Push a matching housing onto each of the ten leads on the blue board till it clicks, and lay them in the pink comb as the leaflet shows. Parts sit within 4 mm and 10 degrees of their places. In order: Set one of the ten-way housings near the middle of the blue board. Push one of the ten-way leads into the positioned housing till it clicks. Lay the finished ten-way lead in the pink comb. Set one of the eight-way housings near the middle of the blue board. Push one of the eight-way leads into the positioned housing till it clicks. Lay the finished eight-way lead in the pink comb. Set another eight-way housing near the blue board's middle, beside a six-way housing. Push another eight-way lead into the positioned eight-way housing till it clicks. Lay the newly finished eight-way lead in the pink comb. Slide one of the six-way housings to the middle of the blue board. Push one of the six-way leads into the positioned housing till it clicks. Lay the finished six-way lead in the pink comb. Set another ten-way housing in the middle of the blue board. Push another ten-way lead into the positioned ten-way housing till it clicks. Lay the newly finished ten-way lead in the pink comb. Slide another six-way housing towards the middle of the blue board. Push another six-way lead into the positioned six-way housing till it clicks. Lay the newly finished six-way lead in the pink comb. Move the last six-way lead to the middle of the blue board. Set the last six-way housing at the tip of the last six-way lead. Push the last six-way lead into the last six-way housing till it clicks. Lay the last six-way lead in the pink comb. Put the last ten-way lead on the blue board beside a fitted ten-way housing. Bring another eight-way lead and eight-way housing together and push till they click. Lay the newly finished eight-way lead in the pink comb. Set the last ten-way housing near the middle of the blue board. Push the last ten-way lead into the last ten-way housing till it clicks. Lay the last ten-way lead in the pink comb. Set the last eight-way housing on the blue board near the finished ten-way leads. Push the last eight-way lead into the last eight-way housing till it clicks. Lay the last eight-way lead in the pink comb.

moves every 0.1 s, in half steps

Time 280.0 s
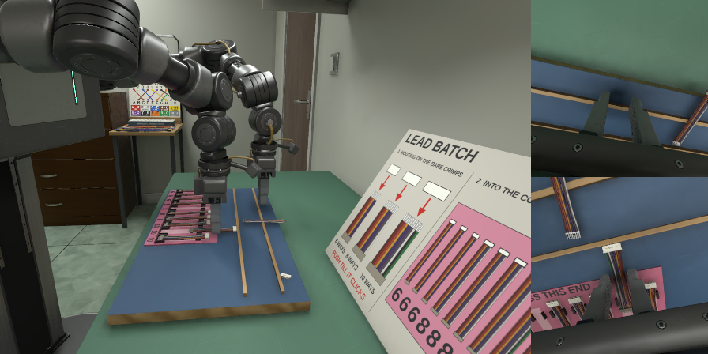C516 R472579411500600500513500401023e442485365 L499577451500600500513500401028e466483498

hold
L500500500
hold
R498500499500500500477
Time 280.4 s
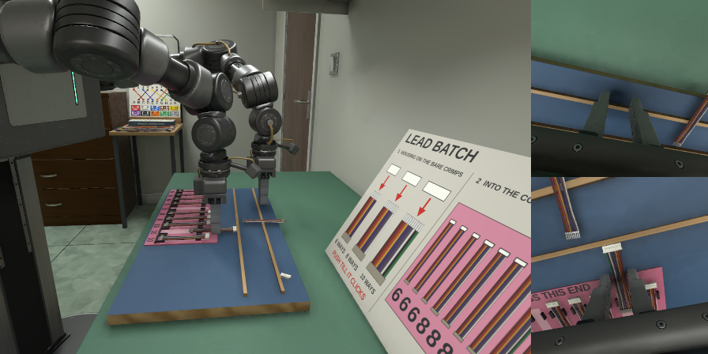C516 R472579411499600500513500401023e442485365 L499577452500600500513500401028e466483498

hold
hold
hold
R498498499
R494490498
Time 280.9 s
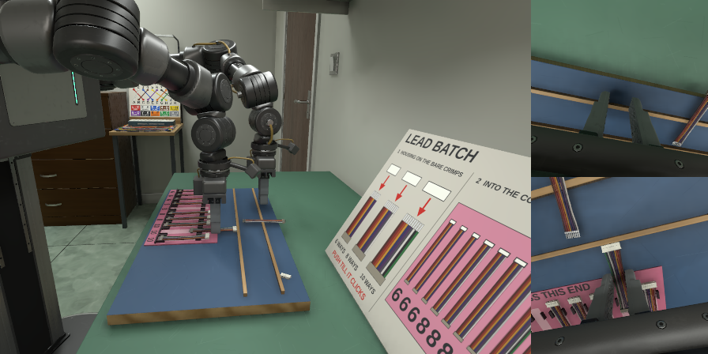C516 R472579411499600500513500401017e442485365 L499577452500600500513500401028e466483498

R485482497
R464482496
R444488494501500498500
R434490491
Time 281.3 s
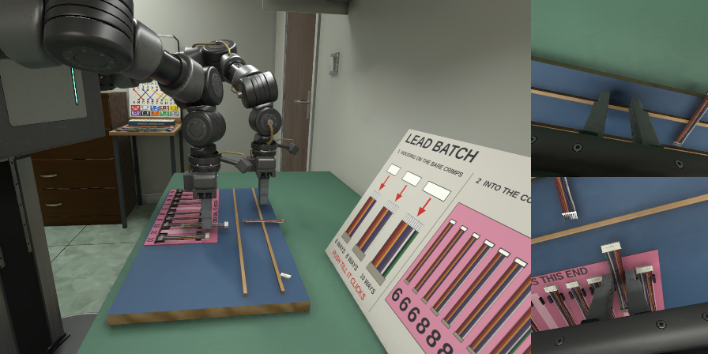C516 R466576411500600500513500401017e441483360 L499577452500600500513500401028e466483498

R436492492499500497500
R457500493
R481510497 L500500500
R497510501
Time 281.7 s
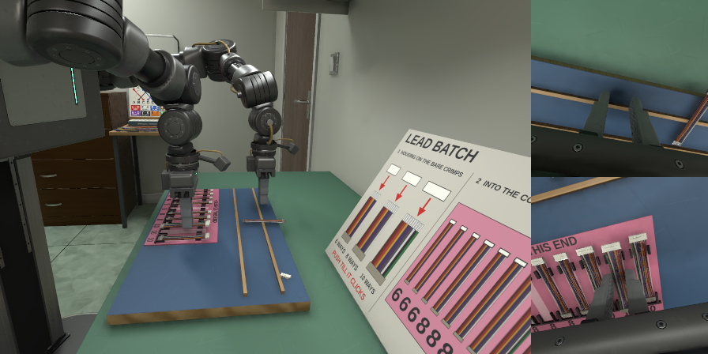C516 R457576409502600500513500401017e441483356 L498577452500600500513500401028e466483498

hold
hold
hold
R500502500
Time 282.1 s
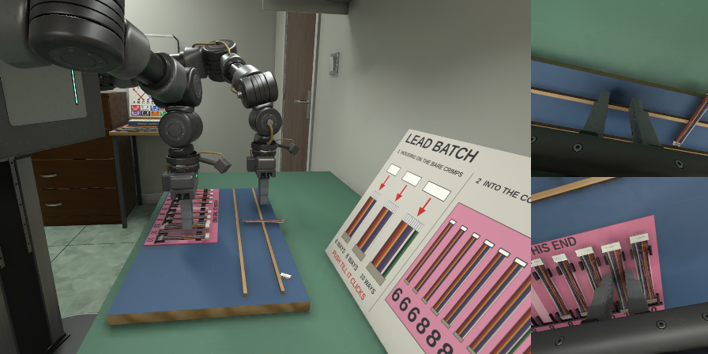C516 R457577410501600500513500401017e441483356 L499577452500600500513500401028e466483498

R503506499
R503510499
R500510500
R497508501
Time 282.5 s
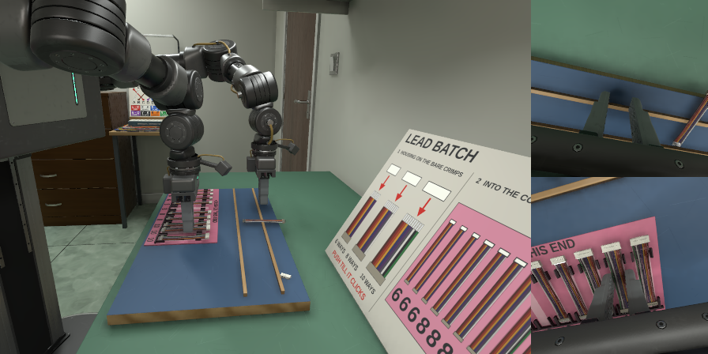C516 R458578409501600500513500401017e441484357 L499577451500600500513500401028e466483498

R500506500500498500515
R500504500500498500506
hold
hold
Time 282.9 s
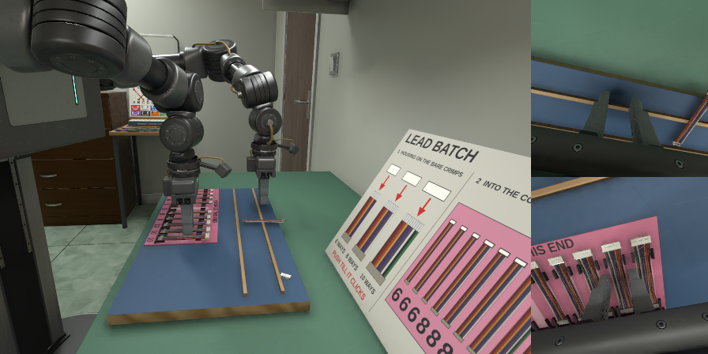C516 R457579409501600500514500401023e441485357 L499577451500600500513500401028e466483498

R500498500
R500490500
R500480500e498480496
R500470500501500503500e497472498
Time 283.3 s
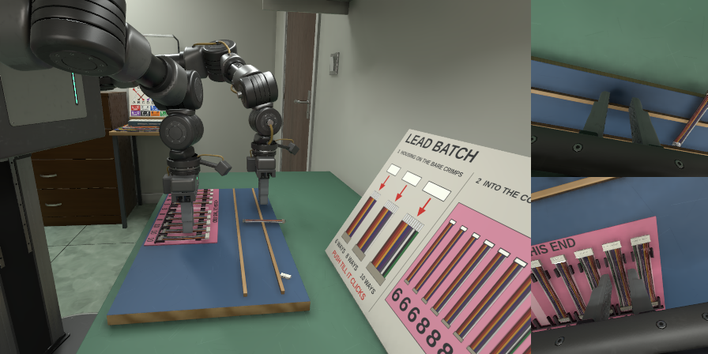C516 R458578410501600500514500401023e441483357 L499577451500600500513500401028e466483498

R500464500
R500472500
hold
hold
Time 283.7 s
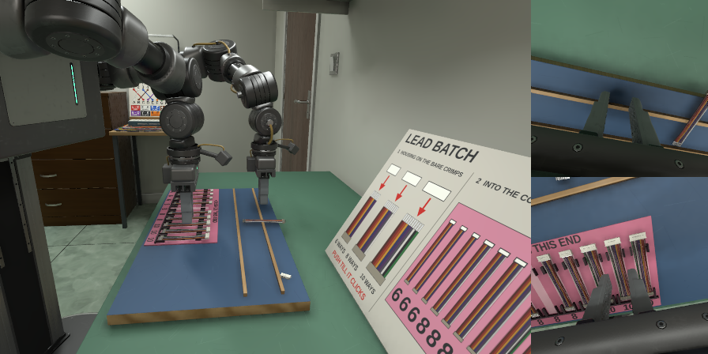C516 R457573409500600500514500401023e440479356 L499577452500600500513500401028e466483498

hold
B500500505
B500500519
R501500503 L499500502 B500500538
L500500507 B500500551
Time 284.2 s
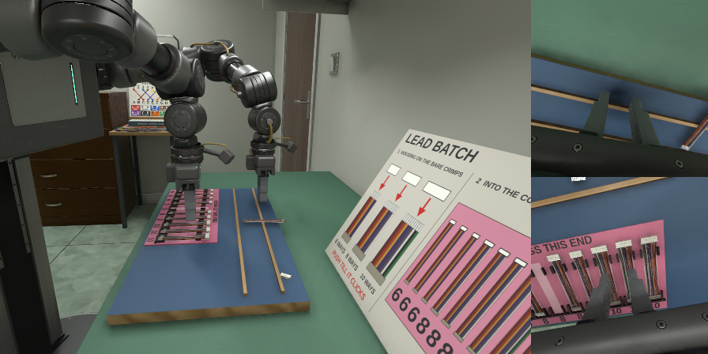C516 R459573415500600501519501402023e444479361 L498577459500600500518500402028e463483504

B500500554
B500500545
B500500527
L500498493
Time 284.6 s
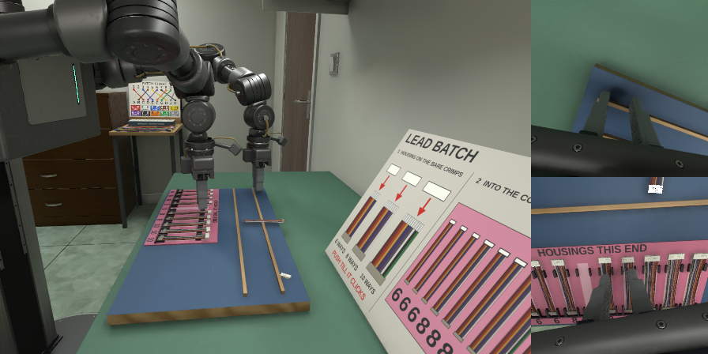C516 R461573431500600500531500405023e454479375 L494577480500600500530500405028e454483519

R500500493 L501500491
L501500496
R500500500
hold
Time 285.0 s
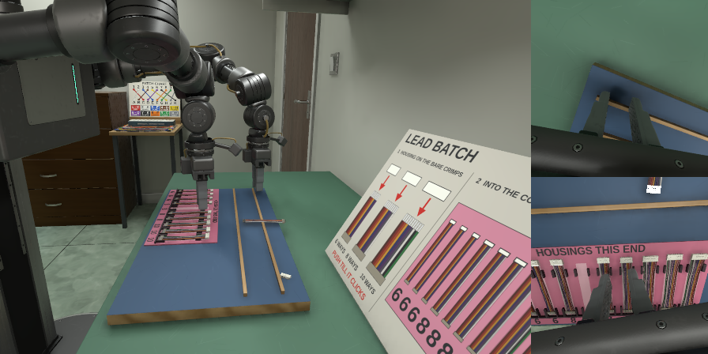C516 R461573430500600500531500405023e454479375 L494577479500600500530500405028e454483519

hold
hold
hold
R511500483500506500490
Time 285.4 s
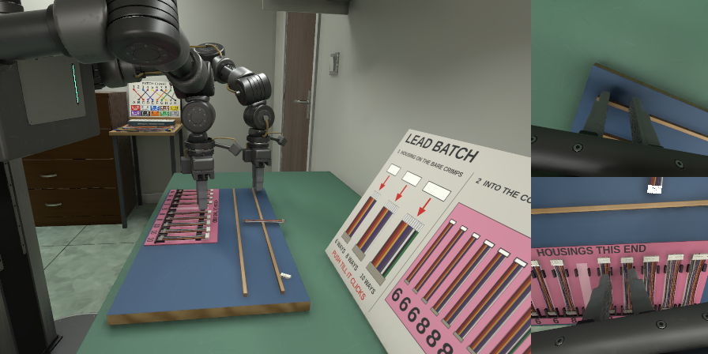C516 R461573430500600500531500405023e454479375 L494577479500600500530500405028e454483519

R527500463500512500500
R549500432500520500500
R566500409500526500500
R576500394500530500500
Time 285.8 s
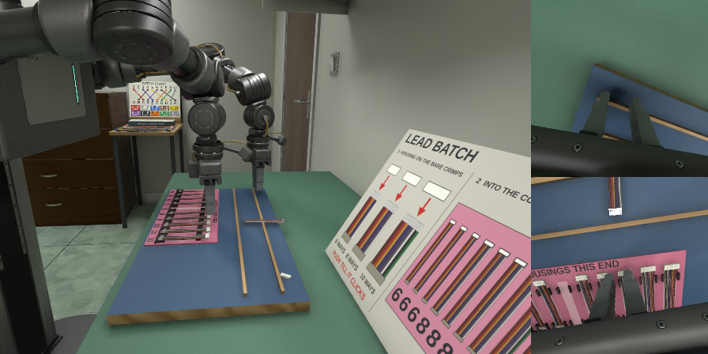C516 R470573419500600500519500402013e453480365 L494577479500600500530500405028e454483519

R580500392500532500500
R578500395500532500500
R578500395498532499500
R579500394498532499500
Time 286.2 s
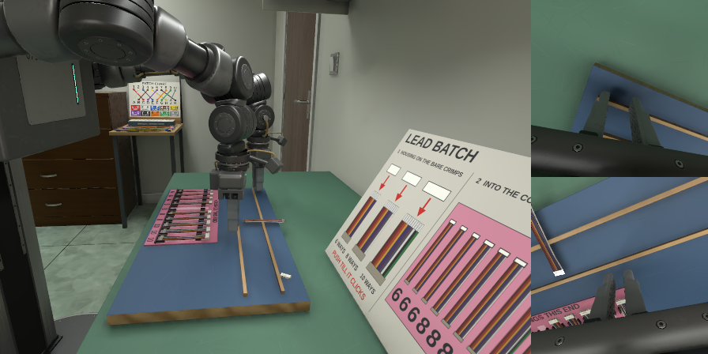C516 R485573398500600500497500400013e451481353 L494577479500600500530500405028e454483519

R577500393500532500500
R577502393500532500500e494504480
R573502399498530499500
R561504418498526499500
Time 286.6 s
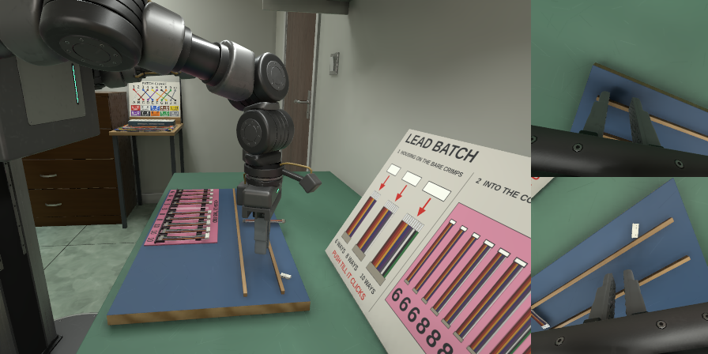C516 R500573377499600500476500403013e450482349 L494577479500600500530500405028e454483519

R540504445498518499500
R521504471
R508500491
hold
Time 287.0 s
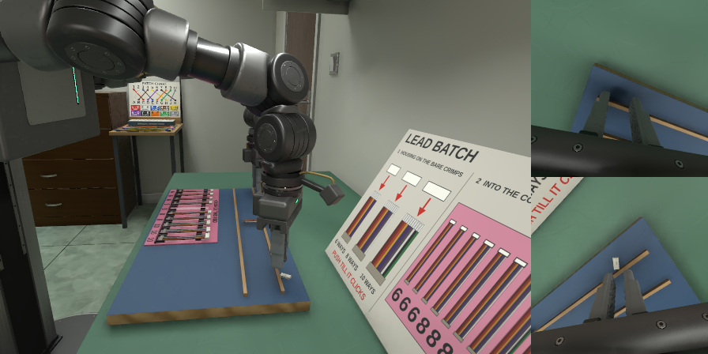C516 R506574369500600500468500405013e451484351 L494577479500600500530500405028e454483519

hold
hold
R509506497
R520514494
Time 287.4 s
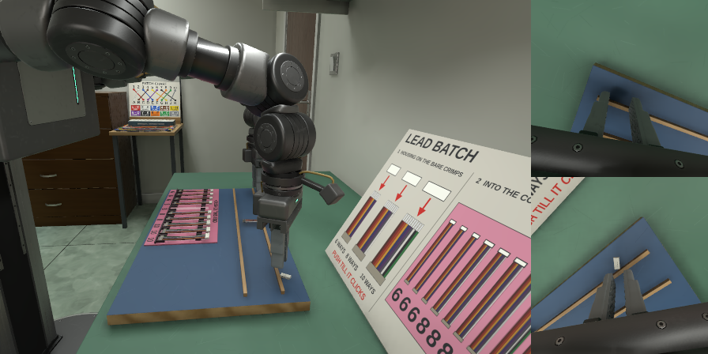C516 R506574369500600500468500405013e451484351 L494577479500600500530500405028e454483519

R526518493
R525518495
R515520495501500498500
R506520499
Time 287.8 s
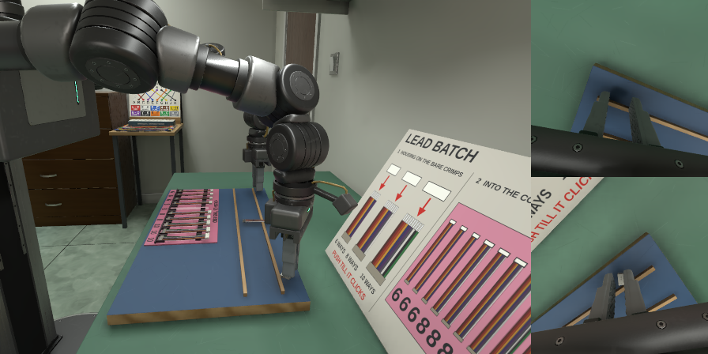C516 R511578368500600500468500405013e453489357 L494577479500600500530500405028e454483519

R499516497
R500510500
hold
R500502500500500500487
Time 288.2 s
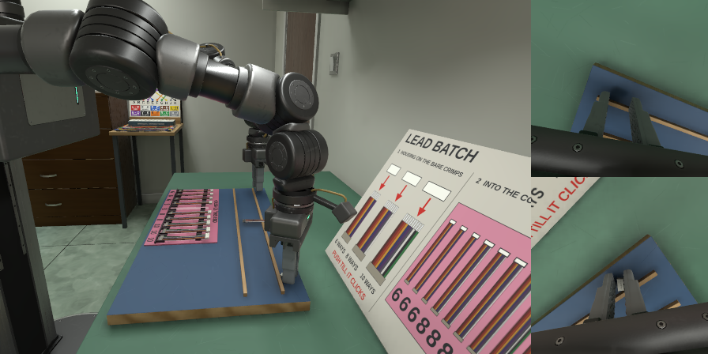C516 R511580368500600500468500405013e453490357 L494577479500600500530500405028e454483519

R500500500
hold
hold
R500498500
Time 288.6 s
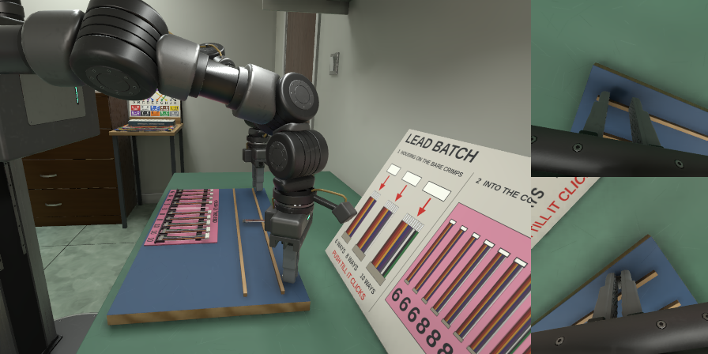C516 R511580368500600500468500405007e453491357 L494577479500600500530500405028e454483519

R500488500
R499476502500498500500
R490470508500482500500
R480470516500462500500
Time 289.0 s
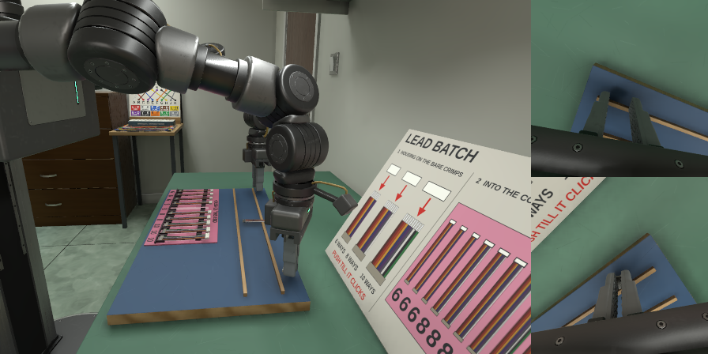C516 R511577368500600500469500405007e452488356 L494577479500600500530500405028e454483519

R467476529500434500500
R455482540500410500500
R449490545500394500500
R445496548499390502500e491470485
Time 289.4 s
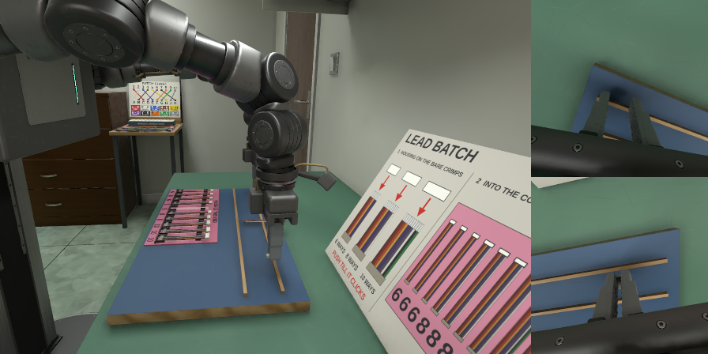C516 R503573375501600500527500404007e450479351 L494577479500600500530500405028e454483519

R446498546499392502500e494478491
R447500549502390501500e495476497
R448500547502392501500e495480497
R448500547500392500500e497486501
